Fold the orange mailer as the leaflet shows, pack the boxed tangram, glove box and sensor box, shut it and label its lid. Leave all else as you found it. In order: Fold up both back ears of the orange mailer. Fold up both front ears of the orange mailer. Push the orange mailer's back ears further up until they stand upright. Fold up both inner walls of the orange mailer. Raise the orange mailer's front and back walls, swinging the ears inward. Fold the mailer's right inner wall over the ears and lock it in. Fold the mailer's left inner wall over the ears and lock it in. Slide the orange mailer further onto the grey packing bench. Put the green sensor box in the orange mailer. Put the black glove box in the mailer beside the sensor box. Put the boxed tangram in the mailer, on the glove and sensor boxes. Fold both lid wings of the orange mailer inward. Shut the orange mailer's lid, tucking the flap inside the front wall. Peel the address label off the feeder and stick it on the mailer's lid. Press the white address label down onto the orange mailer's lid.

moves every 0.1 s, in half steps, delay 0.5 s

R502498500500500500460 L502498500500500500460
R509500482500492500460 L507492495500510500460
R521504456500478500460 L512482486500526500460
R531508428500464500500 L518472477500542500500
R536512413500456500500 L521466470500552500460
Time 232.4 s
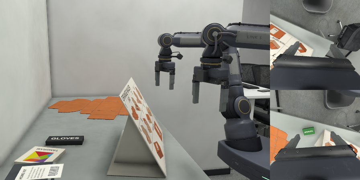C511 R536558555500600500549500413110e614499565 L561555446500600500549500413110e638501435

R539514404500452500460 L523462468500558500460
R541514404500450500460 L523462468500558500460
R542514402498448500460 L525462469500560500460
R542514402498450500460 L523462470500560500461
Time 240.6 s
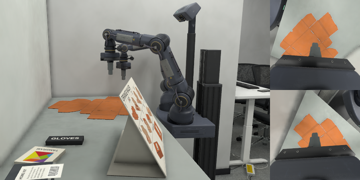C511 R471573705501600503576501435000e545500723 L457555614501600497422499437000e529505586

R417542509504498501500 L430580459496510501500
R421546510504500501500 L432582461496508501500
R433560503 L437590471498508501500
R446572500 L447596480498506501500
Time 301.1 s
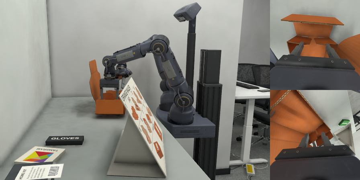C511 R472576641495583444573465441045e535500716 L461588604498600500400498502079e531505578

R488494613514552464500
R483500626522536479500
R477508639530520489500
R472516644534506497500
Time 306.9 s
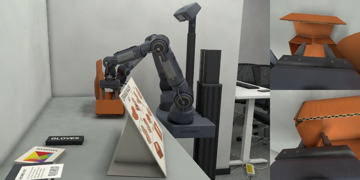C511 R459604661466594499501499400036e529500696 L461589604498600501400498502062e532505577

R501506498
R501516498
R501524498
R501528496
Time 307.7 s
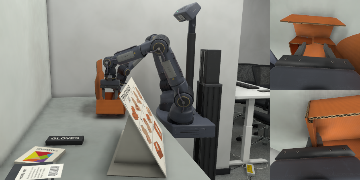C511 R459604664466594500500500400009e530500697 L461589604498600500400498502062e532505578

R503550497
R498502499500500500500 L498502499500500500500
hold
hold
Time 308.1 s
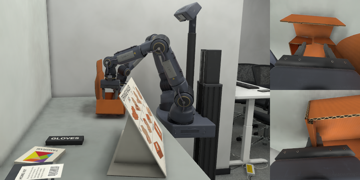C511 R459605664465594500500500400009e529500697 L461589604497600500400497502062e531505578

hold
hold
R502510501 L502506501500500500500
R504518501 L504510501
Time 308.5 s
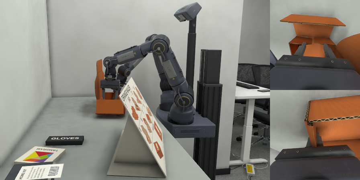C511 R459605664465594500500500400009e530500697 L461589604498600500400498502062e532505578

R506526502 L504514501
R506534502500502500500 L504516501
R508542502 L506520502
R508548502501502498500 L506522502499500498500
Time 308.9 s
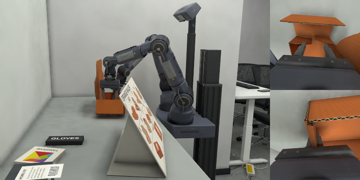C511 R458605664465594500500500400009e529500697 L461589604498600500400498502063e532505578

R510540503
R510530503 L504522499
R510526503 L507520498500498500500
hold
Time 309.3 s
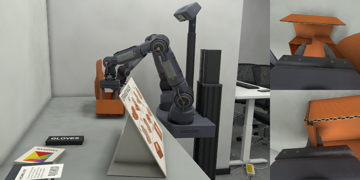C511 R458605664465594500500500400009e529500696 L461589604498600500400498502062e531505578

hold
hold
R508518502 L511482499499498502482
R506508502501500498507 L513444499500490500500
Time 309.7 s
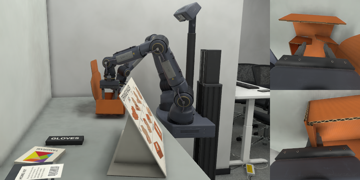C511 R458605664465594500500500400009e529500696 L461590605499600500400499502062e530506578

R506500502 L512416501504470499500
R506492502 L514414504507448496500
R504490501 L513436497508436494500
R502490501 L513456491508434492500
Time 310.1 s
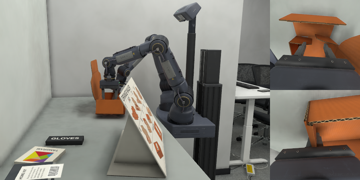C511 R458605664465594500500500400009e529500696 L461590604500600500400500502062e530506578

L509472484508434492500
R502498501498500501510 L510480480506432491500
L506488477506434491500
R502500501500500500490 L505488472506432491500
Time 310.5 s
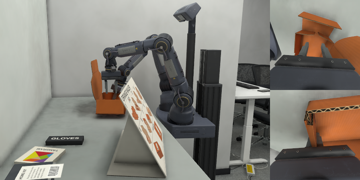C511 R459605664466594500500501400009e530500697 L464574604501600504403502476044e536503578

R502498501500500500500 L504490468506432493500
L504494468506434493500
L504496462506434493500
L501496449508436492500
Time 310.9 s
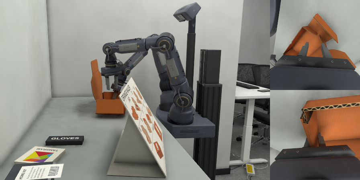C511 R459604664466594500500500400019e530500697 L466569601504599510425510435044e539502577

L496500422508446494500
R500502500 L491508396510458494500
R500506500 L489528385509476496500
R502508501 L488554397508492500500
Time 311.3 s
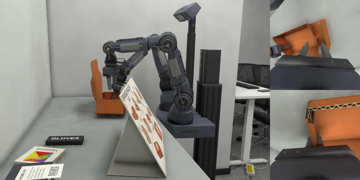C511 R459604664466594500500500400010e530499698 L466567593502598517470517406044e542501575

R502510501 L491592442504500501500
R502512501 L497618487502502501500
L502612517502500501500
R502510501 L501592519
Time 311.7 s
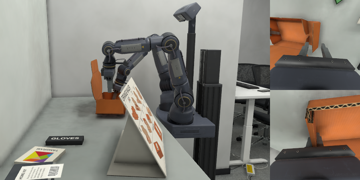C511 R459604664466594500500500400010e530500697 L464569574500597524500524403044e541503571

L501550511
hold
hold
hold
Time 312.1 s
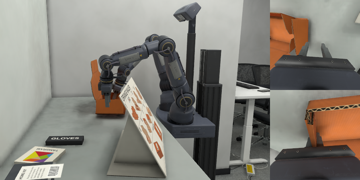C511 R459605664466594500500500400010e530500697 L463587568500596527500527404044e536506568

hold
hold
L499498504
hold
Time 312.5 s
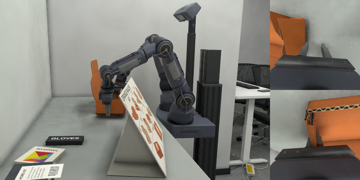C511 R459605664466594500500500400010e530500697 L463597569500596527500527404044e533508567

L501500504
hold
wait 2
R504516501
R504522501
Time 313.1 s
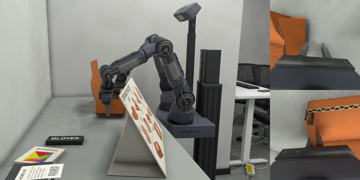C511 R459605664466594500500500400010e529500697 L463596570500596527500527404044e533508567

R504530501
R504534501
R504536501
R502536501
R502538501
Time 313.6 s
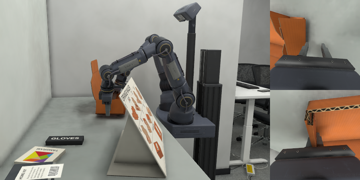C511 R459605664466594500500500400010e529500697 L463596570500596527500527404044e533508567

hold
hold
hold
R499526502
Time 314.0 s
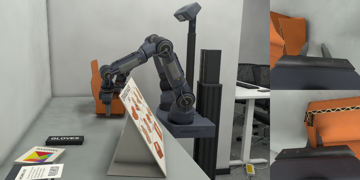C511 R459606664468595500500500400010e528500697 L463597570500596527500527404044e533508567

R501518502
R499516502
R500516500
R500516500
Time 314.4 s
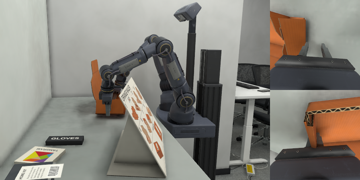C511 R459606664468595500500500400010e528500697 L463597570500596527500527404044e533508567

hold
hold
hold
hold
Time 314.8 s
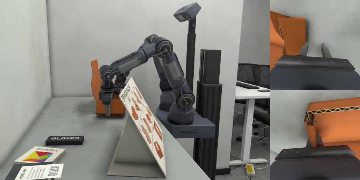C511 R460606664469595500500500400010e528500697 L463597570500596527500527404044e533508567

hold
hold
hold
hold
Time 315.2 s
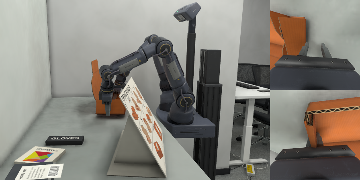C511 R460606664469595500500500400010e528500697 L463597570500596527500527404044e533508567

hold
hold
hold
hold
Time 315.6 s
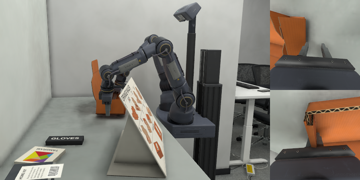C511 R460606664469595500500500400010e528500697 L463597570500596527500527404044e533508567

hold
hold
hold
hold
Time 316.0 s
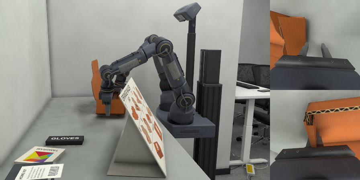C511 R460606664469595500500500400010e528500697 L463597570500596527500527404044e533508567

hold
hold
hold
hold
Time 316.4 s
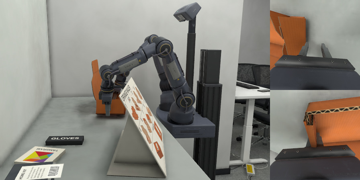C511 R460606664469595500500500400010e528500697 L463597570500596527500527404044e533508567

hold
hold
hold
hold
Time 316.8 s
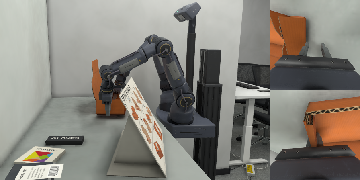C511 R459606664469595500500500400010e528500697 L463597570500596527500527404044e533508567

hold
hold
L501514511494502500500
L501530519488502499500
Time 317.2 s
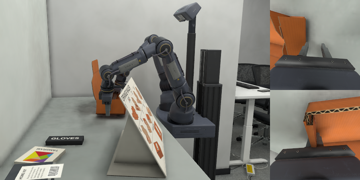C511 R459606664469595500500500400010e528500697 L463597570500596527500527404044e533508567

L500528523488500499500
L501514519496500499500
L502496515504500501500
L502486517511500499500
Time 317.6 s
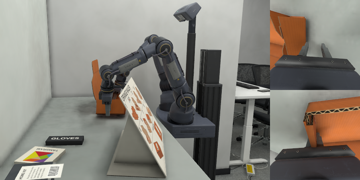C511 R459606664469595500500500400010e528500697 L463597570500596527500527404044e533508567

L502474532525500498500
L502466548541502501500
L502464561548502500500
L503468567544500499500
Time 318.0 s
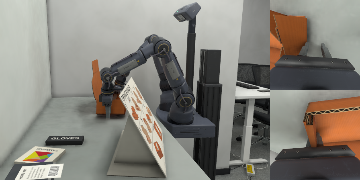C511 R459606664468595500500500400010e528500697 L463601574500597522500522403044e532508569

L503476575535500499500
L503484573529500500500
L503494551516502500500
L502502523
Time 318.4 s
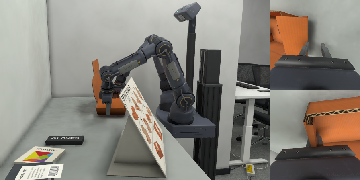C511 R459606664468595500500500400010e528500697 L463595581500590544500544410044e533509566

hold
L503504503
L503504503
L503502505
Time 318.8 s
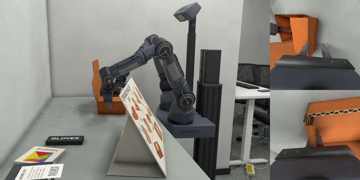C511 R459606664468595500500500400010e528500697 L463590593500579561500561421044e533509564

L503496519
L503490534
L503488542494500498500
L502492538486500498500
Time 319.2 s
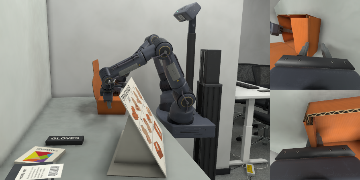C511 R459606664468595500500500400010e528500697 L463590594500579562500562421044e533509564

L502500538469500500500
L501508533450500501500
L502518525436500499500e497478572
L501526513431500502500
